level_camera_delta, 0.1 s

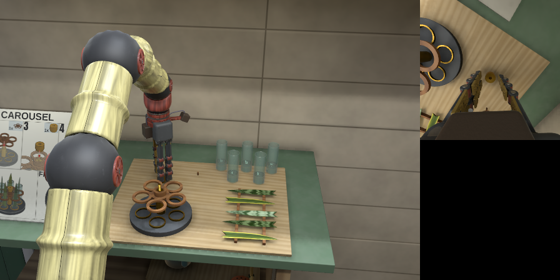R -141 756 1156, 0 100 -1, -45 1 89, 43. Camera 1665, 0 49 87, 100 -1 0

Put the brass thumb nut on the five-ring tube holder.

R500514501500500500500
